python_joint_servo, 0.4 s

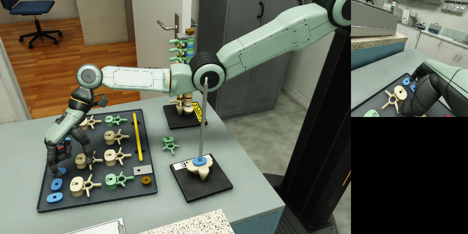R joints 12 56 41 35 -71 -27, 862 -19 81, -7 34 -94, 96 29 3, 46, tips 20 11 149, 20 100 150, 8 52 89, -14 48 80. Torso joints 543. Base. Camera 766 610 686, -26 -75 -60, -95 32 0
arm.servo_j([0.215, 0.977, 0.712, 0.613, -1.240, -0.464])
arm.gripper.move(0.046)
arm.move_thumb(0.020, 0.011, 0.149)
arm.move_index(0.020, 0.100, 0.150)
arm.move_middle(0.008, 0.052, 0.089)
arm.move_ring(-0.014, 0.048, 0.080)
torso.move(0.543)
base.move(0.000, 0.000, 0.000)

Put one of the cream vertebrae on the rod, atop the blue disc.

arm.servo_j([0.189, 0.919, 0.738, 0.606, -1.194, -0.453])
arm.move_index(0.020, 0.101, 0.150)
arm.move_ring(-0.014, 0.049, 0.080)
